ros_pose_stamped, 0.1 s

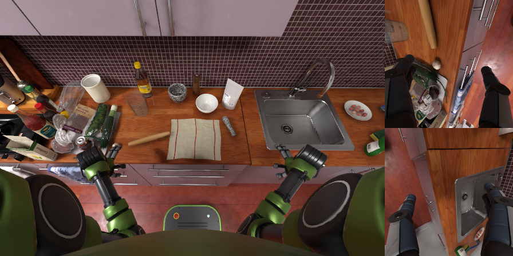R 373 -440 1013, 55 0 -84, 84 0 55, 126, tips 0 -75 146, 12 74 147, -12 74 147. L 375 380 1003, 55 1 -84, -84 0 -55, 126, tips 0 74 146, 12 -72 147, -12 -72 147. Base. Head 0 60. Camera 98 -1 1829, 50 0 -87, 0 -100 0
right_pose: {position: {x: 0.3729, y: -0.4396, z: 1.0133}, orientation: {x: 0.679, y: 0.677, z: 0.201, w: 0.202}}
right_gripper: {position: 0.1261}
right_thumb: {thumb_x: 0.0000, thumb_y: -0.0749, thumb_z: 0.1456}
right_index: {index_x: 0.0115, index_y: 0.0737, index_z: 0.1467}
right_middle: {middle_x: -0.0115, middle_y: 0.0737, middle_z: 0.1467}
left_pose: {position: {x: 0.3751, y: 0.3797, z: 1.0033}, orientation: {x: -0.680, y: 0.675, z: -0.200, w: 0.204}}
left_gripper: {position: 0.1261}
left_thumb: {thumb_x: 0.0000, thumb_y: 0.0738, thumb_z: 0.1457}
left_index: {index_x: 0.0115, index_y: -0.0725, index_z: 0.1468}
left_middle: {middle_x: -0.0115, middle_y: -0.0725, middle_z: 0.1468}
base: {forward: 0.0000, left: 0.0000, turn_left: 0.000}
head: {pan: -0.001, tilt: 1.050}

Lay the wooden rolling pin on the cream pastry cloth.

right_pose: {position: {x: 0.3729, y: -0.4397, z: 1.0133}, orientation: {x: 0.679, y: 0.677, z: 0.201, w: 0.202}}
right_index: {index_x: 0.0115, index_y: 0.0736, index_z: 0.1468}
right_middle: {middle_x: -0.0115, middle_y: 0.0736, middle_z: 0.1468}
left_pose: {position: {x: 0.3959, y: 0.3641, z: 1.0020}, orientation: {x: -0.693, y: 0.665, z: -0.189, w: 0.201}}
left_gripper: {position: 0.1062}
left_thumb: {thumb_x: 0.0000, thumb_y: 0.0618, thumb_z: 0.1456}
left_index: {index_x: 0.0115, index_y: -0.0605, index_z: 0.1468}
left_middle: {middle_x: -0.0115, middle_y: -0.0605, middle_z: 0.1468}
base: {forward: 0.0001, left: -0.0003, turn_left: 0.000}
head: {pan: 0.001, tilt: 1.049}
